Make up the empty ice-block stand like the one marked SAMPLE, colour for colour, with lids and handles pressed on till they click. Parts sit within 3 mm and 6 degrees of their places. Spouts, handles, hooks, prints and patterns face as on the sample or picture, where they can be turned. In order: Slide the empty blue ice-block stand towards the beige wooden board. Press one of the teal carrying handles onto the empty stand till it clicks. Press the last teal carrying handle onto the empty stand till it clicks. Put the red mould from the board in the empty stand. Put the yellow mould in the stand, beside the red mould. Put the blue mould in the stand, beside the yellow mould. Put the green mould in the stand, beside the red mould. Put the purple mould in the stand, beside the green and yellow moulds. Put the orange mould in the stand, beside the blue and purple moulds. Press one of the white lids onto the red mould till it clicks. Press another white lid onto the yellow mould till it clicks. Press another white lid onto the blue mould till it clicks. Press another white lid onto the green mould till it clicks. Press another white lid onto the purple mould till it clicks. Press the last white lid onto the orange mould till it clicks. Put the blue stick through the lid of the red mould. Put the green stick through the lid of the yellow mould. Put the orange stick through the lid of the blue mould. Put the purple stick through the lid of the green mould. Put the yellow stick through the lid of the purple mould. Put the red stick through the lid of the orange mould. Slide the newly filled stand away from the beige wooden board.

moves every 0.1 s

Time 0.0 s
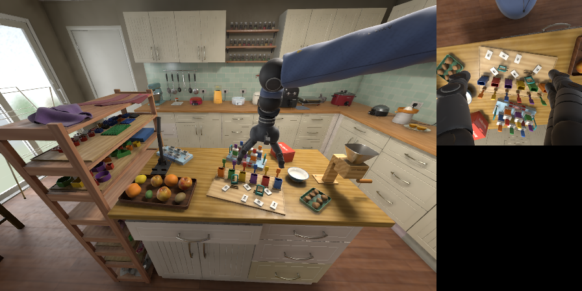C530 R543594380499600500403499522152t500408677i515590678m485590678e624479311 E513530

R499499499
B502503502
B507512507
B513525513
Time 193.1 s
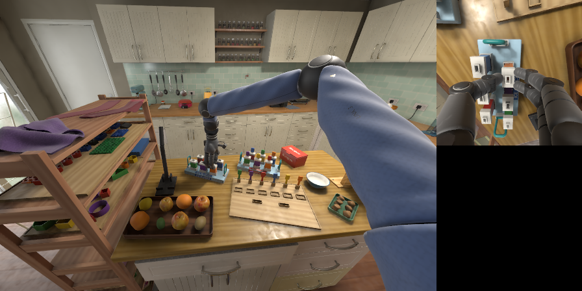C530 R489633427501600502459502409021t500475676i515518678m485520677e573511367 E495530

Rt500506499
R499505499t500507498i500494499m500496499
Rt500508498m500495499
Ri500493498m500494498
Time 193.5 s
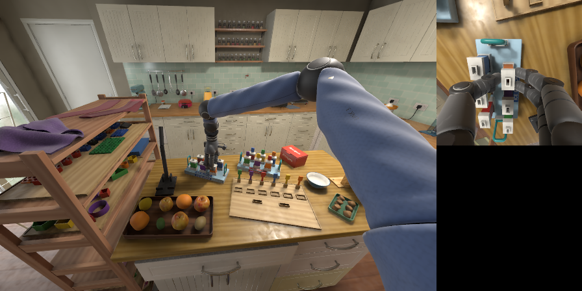C530 R489635426501600501459501409022t500475676i515518678m485520678e573512367 E495530

Rt500509497i500492498
hold
Rt500506498i500495499m500496499
R499503498t500501500i500499500m500499500
Rt500499500i500501500m500501500
R500502498t500497500i500503500m500503500
Rt500496500i500504500m500504500
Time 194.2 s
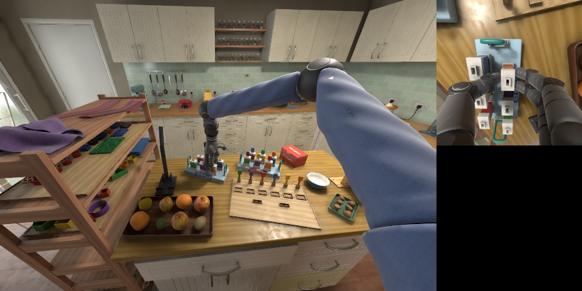C530 R489636426501600501459501409025t500473676i515520678m485521677e573512367 E495530

R499499499t500496500i500504500m500505500
Rt500498500i500507500m500505500
Ri500506500
hold
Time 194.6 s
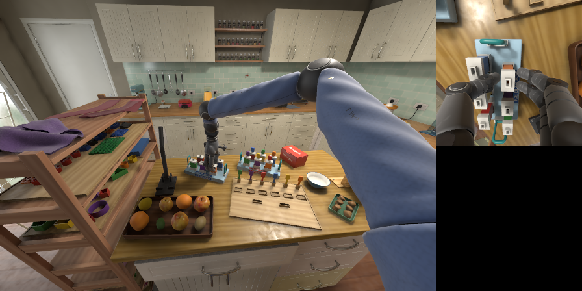C530 R489636426501600501459501409034t500470676i515526678m485527677e573512367 E495530

R499496499t500499500i500501500
R499491499t500504499i500496499m500497499
R501485498t500500501i500499500m500500501
R504479497t500507498i500495498m500495499
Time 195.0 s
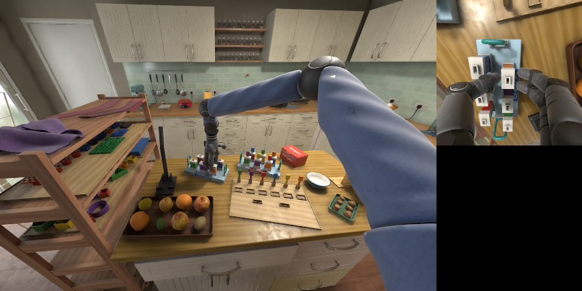C530 R490633426501600501459501409031t500472676i515525677m485526677e574510366 E495530

R513477496500499500500t500499501i500501501m500501501
R528482492500498500500t500500501e524488491
R544488489500497500500e537489488
R554491487500496500500i500501500
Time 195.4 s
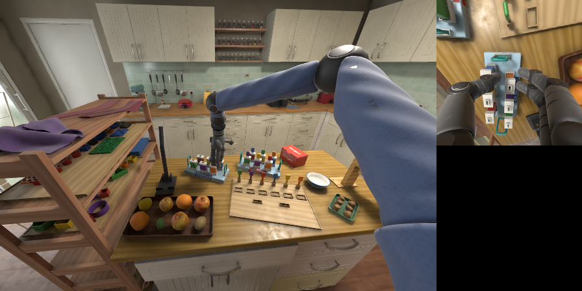C530 R501626423501600501462502408032t500472677i515526678m485526678e585504361 E495530

R559494485499496500500
R560496485499495499500
R559498485499494499500e548497479
R558498485500494500500e547497477
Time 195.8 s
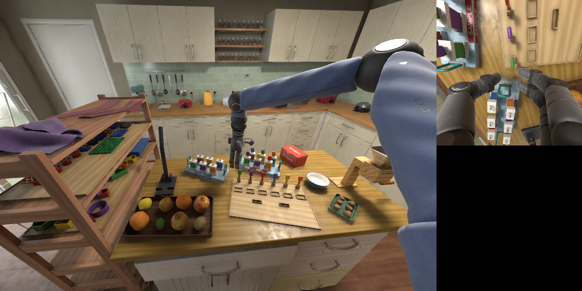C530 R526624418501600501469501405032t500472677i515526678m485526678e607502353 E495530

R559498484500494500500e547500476
R560498485499494499500e546502475
R561499485499494499500e544504474
R559499485499495499500e544505472
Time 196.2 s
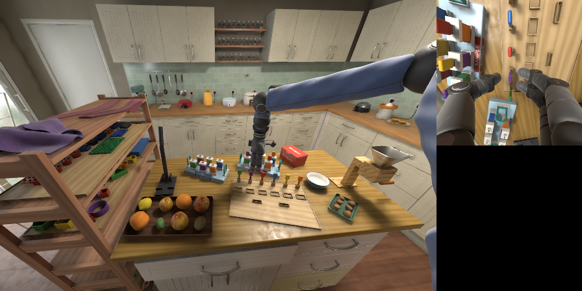C530 R552624412500600501478501403032t500472677i515526678m485526678e628502341 E495530

R556501485500496500500e540506473
R549503487500497500500
R539504490500497499500
R525506493
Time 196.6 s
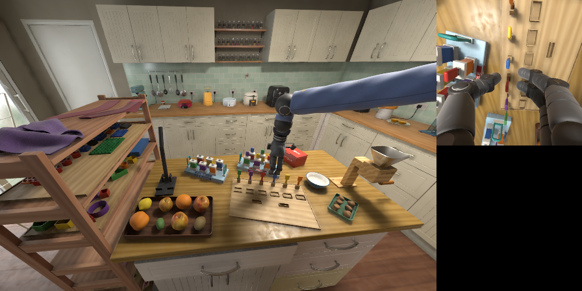C530 R573626407500600501483501401032t500472677i515526678m485526678e643505330 E495530

R512505496
R503503498
hold
hold
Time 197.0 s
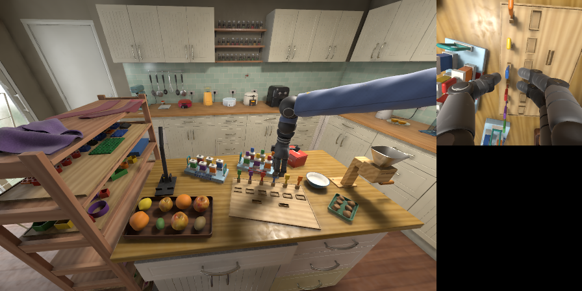C530 R577628406501600501483501401032t500472677i515526678m485526678e645506329 E495530

hold
R500504501497501500500t500506500i500495500m500495500
R501510503495501500500
R500514502t500506500m500495500
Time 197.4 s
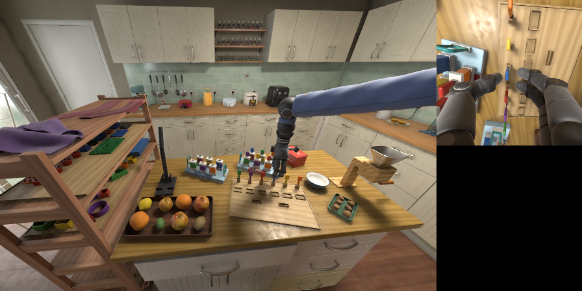C530 R577630407501600497482497402025t500476677i515523678m485524678e643507332 E495530

R499514500t500506500i500495500m500495500e502515506
R499511498t500506500i500495500m500495500e505518504
R499507498t500506500m500495500e505517503
Rt500506500i500495500m500495500
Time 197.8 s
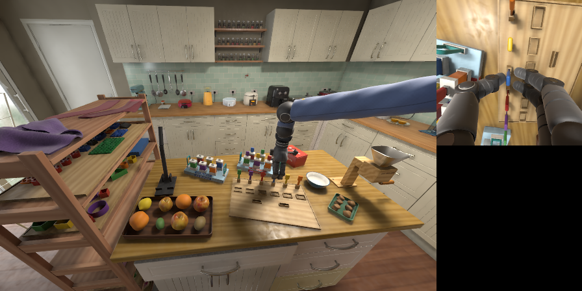C530 R577636407501600496482497402013t500483677i515518678m485518678e644512333 E495530

Rt500506500i500495500m500495500
Rt500506500i500495500m500495500
R499499499t500506500i500495500m500495500
Rt500503498i500499499m500498499
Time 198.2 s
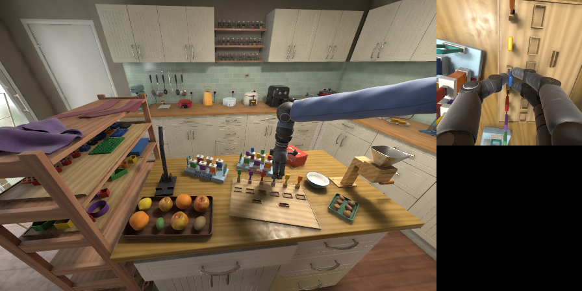C530 R577636407501600497482497402005t500487678i515515679m485514679e644513333 E495530

Rt500506497i500496498m500496498
R499498499t500509495i500493497m500493497
R499492499t500510495i500492497m500493497
R499483499i500492497m500492497
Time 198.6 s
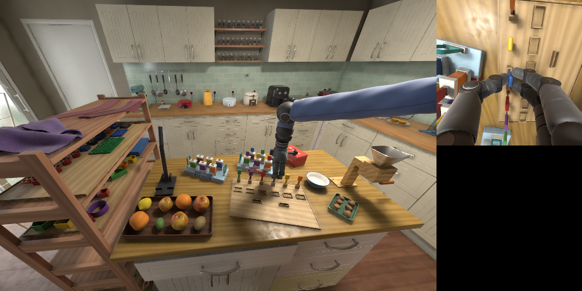C530 R577635407501600497482497402003t500488677i515514678m485514678e644513333 E495530

R498469499
R494457501
R482452506e486478502
R467454512500501500500e473476511
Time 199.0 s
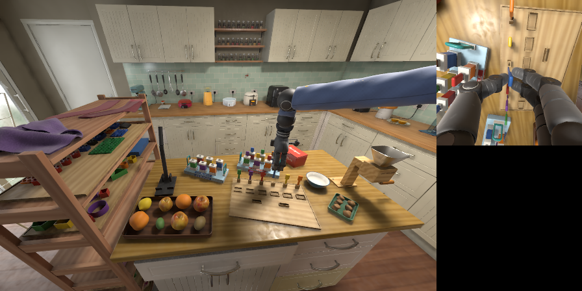C530 R574619408500600497482497402003t500489676i515514678m485514678e642506331 E495530

R453464518499502500500e462480521
R445475521499502500500e455487528
R441484523500502500500e452492530
R440490523501503500500e451496530
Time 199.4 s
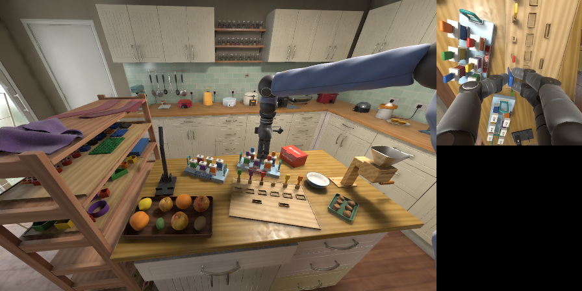C530 R553608417500600496480496402003t500489676i515514678m485514678e624498341 E495530

R439494522501503500500e449500530
R439496522501503500500e448503529
R439498523501504500500e446506527
R440499523501504501500e445507525
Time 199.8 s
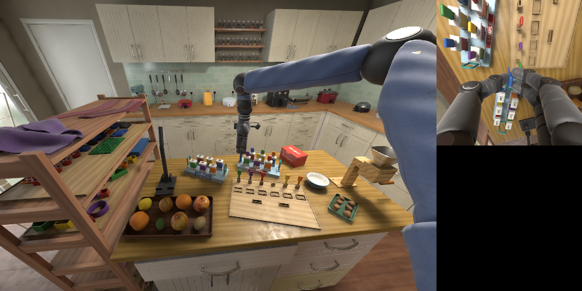C530 R528607427500600496475496403003t500489676i515514678m485514678e601498353 E495530

R439499523501503501500e443508523
R439498522501503501500e441509521
R439498522501504500500e438511519
R440499523501503500500e435512516
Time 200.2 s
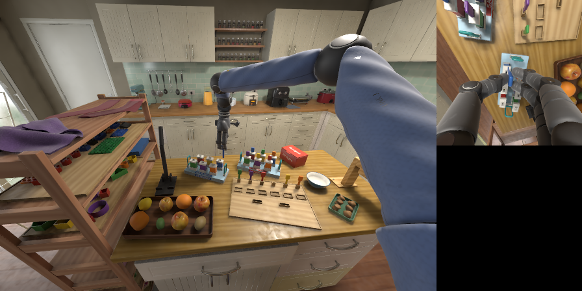C530 R502607437500600496469496405003t500489676i515514678m485514678e576500361 E495530

R439499523501503500500
R440500522501503500500
R446500520e430510503
R455502517501501500500e437507498
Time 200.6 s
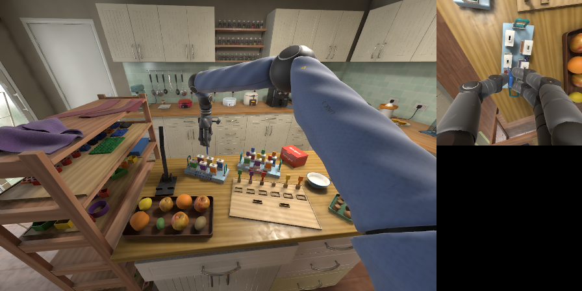C530 R478607447500600495466495406003t500489676i515514678m485514678e547505364 E495530

R469501511502501500500
R482503505
R494502502
hold
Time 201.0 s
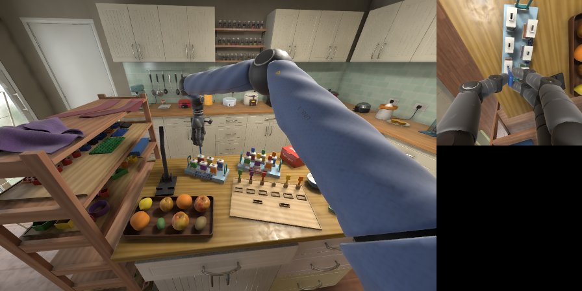C530 R469609450500600496465496406003t500489676i515514678m485514678e535507364 E495530

R500499499
hold
hold
hold
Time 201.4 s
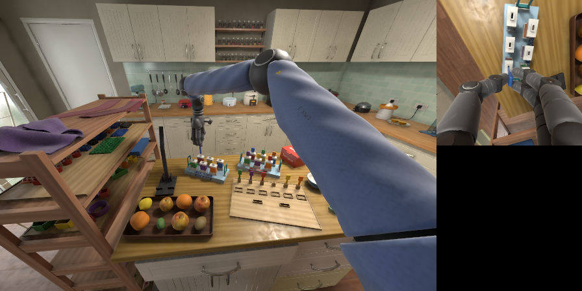C530 R469609451499600497465497406003t500489676i515514678m485514678e535507364 E495530

R499500499499498501500
R499502500497494502500
R499503501496493502500
R498504500
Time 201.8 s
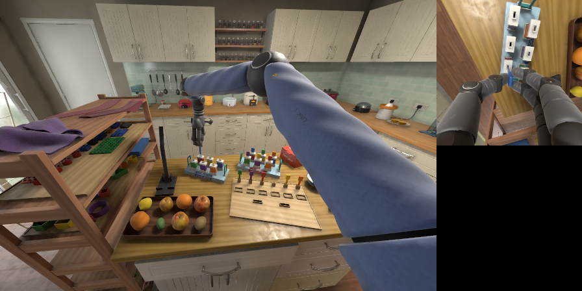C530 R468610451498600493472493404003t500489676i515514678m485514678e533508364 E495530

R499505498
R500505498
R500504498
R499505498
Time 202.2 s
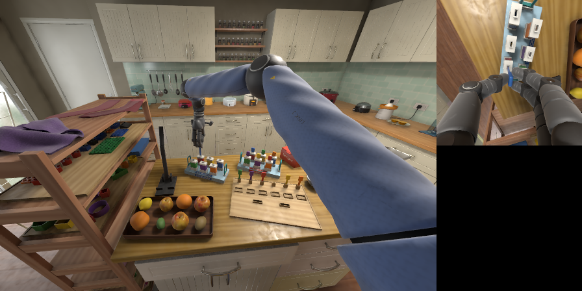C530 R468612451497600493472492404003t500489676i515514678m485514678e533510365 E495530

R499505498
hold
hold
hold
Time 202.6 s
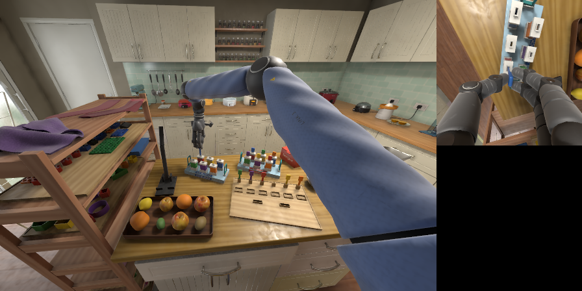C530 R468614451497600493472492404003t500489676i515514678m485514678e533511365 E495530

hold
R499500498
R499505498
R500512499
R500519499
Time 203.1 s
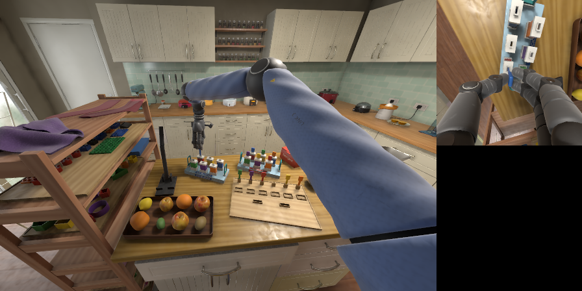C530 R468617451497600493472492404003t500489676i515514678m485514678e534512366 E495530

R499522498
R499519498
R499513498
R499508498
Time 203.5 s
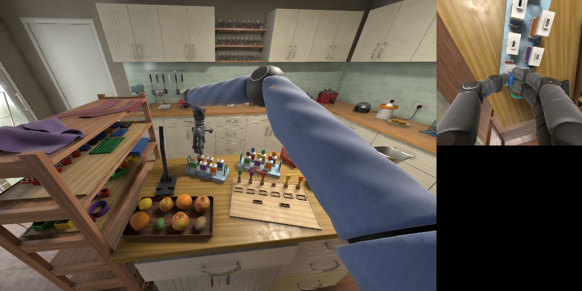C530 R468625451498600492472492404003t500489676i515514678m485514678e535517367 E495530

R499504498
Rt500508497i500492497m500492497
hold
hold
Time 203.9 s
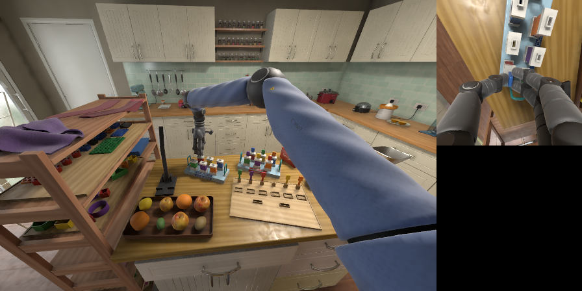C530 R468626451497600493472492404003t500488676i515514678m485513678e535518368 E495530

Rt500504498i500496498m500496498
R499498498t500501500i500501500m500501500
R499497498t500499500i500502500m500502500
Rt500498500i500503500m500503500
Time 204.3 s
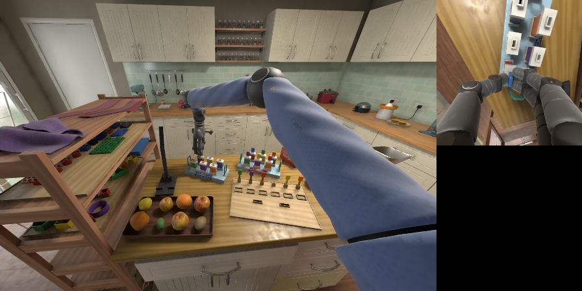C530 R468626451497600493472492404006t500487677i515515678m485515678e535517368 E495530

Rt500496499i500504500m500504500
Rt500490500i500508500m500508500
Rt500486500i500511500m500510500
Ri500508500
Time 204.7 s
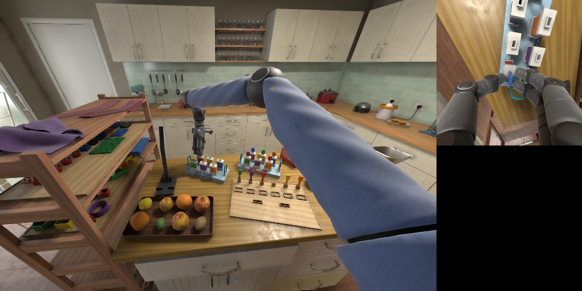C530 R468626451497600493472492404021t500478677i515522678m485522678e535517368 E495530

hold
hold
R500492498
R501486497
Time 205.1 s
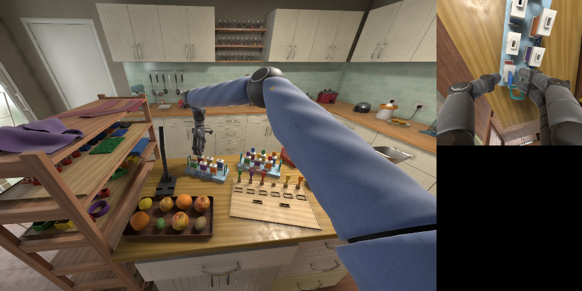C530 R468625451497600493472492404032t500472677i515527678m485526678e535517368 E495530

R509482492
R521483485500499500500
R537487477501498500500
R548494470501498499500e560483496
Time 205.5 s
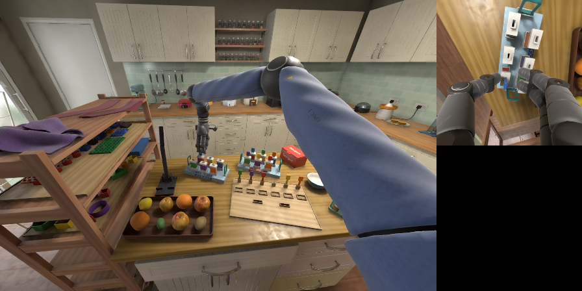C530 R477619446498600494473493404032t500472677i515527678m485526678e550509367 E495530

R553498466502497499500e564484493
R553499465502497499500e565487490
R553500465501497499500e563491488
R553503465501496499500e560494486
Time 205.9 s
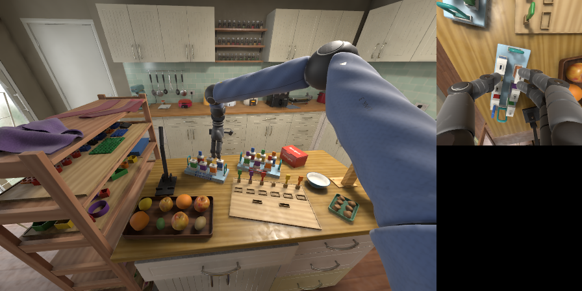C530 R500619432499600497477497403032t500472677i515527678m485526678e578502362 E495530

R553505465501496499500e558496484
R552507465501497499500e556499482
R546510470501498499500e548503484
R538514475e538507488
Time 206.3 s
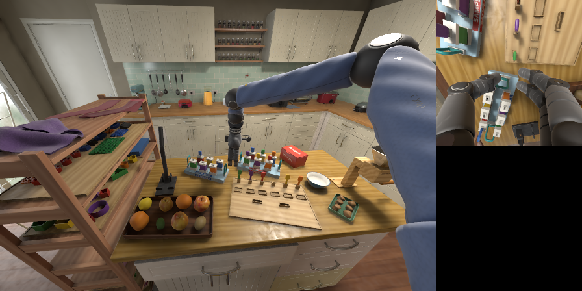C530 R521622419500600501482501402032t500472677i515527678m485526678e603500354 E495530

R523514484
R510512491499499499500
R502507497
R500501498500500500500
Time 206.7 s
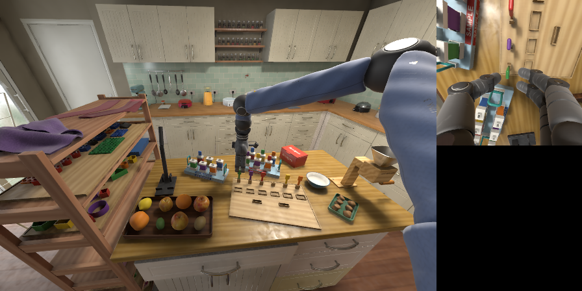C530 R528628414501600500483500401032t500472677i515527678m485526678e609503352 E495530

hold
hold
R499504501498500500500t500504500i500496500m500496500
R498510502497500500500t500505500i500495500m500495500
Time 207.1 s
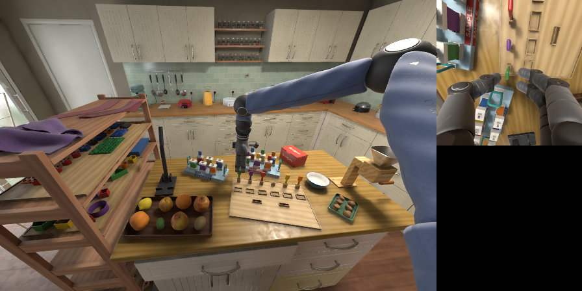C530 R528628415500600499483499402031t500472677i515526678m485526678e609503353 E495530

R498515501t500505500
R499514500499500500500t500505500i500495500m500495500
R500510498t500505500i500495500m500495500
R499506498t500505500m500495500
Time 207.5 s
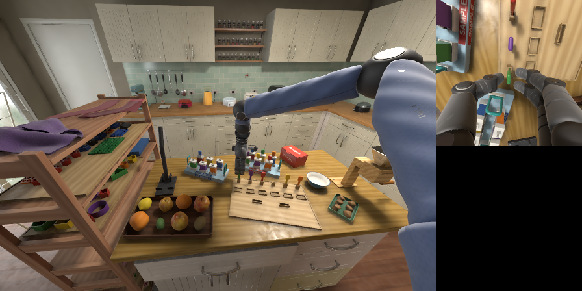C530 R528635415500600497483497402019t500479677i515520678m485520678e608507355 E495530

R499503498t500505500i500495500m500495500
Rt500505500i500495500m500495500
Rt500505500i500495500m500495500
Rt500505500i500495500m500495500
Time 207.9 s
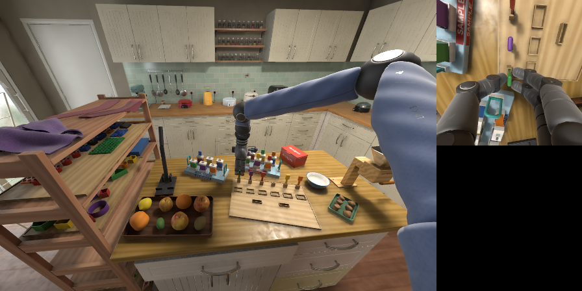C530 R528636415500600497483497402007t500485677i515515678m485514678e608508355 E495530

Rt500505500i500495500m500495500
Rt500502499i500499499m500499499
R499498499t500505497i500497498m500496498
R499493499t500509496i500494497m500494497
R499486499t500510496i500493497m500493497
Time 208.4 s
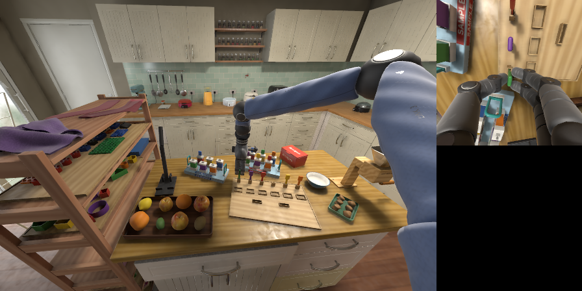C530 R528635415500600497483497402004t500487676i515514678m485513678e608508355 E495530

R499473499m500493497e498487495
R497463500i500492497m500492497e497481493
R488454506500501500500e489478494
R479452512500502500500
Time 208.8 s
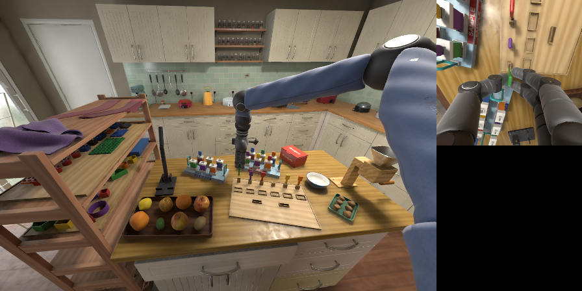C530 R526621416500600497482497402003t500487676i515513678m485513678e606500352 E495530

R466460521500503500500
R457471527500505499500
R451483531500506499500
R450490531500507500500e442504518
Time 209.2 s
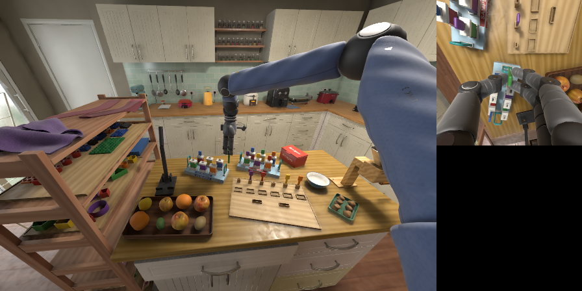C530 R510608427500600497476497403003t500487676i515513678m485512678e588495356 E495530

R450496531500507500500
R451498530501506500500
R456501526502505500500
R465502521501504500500
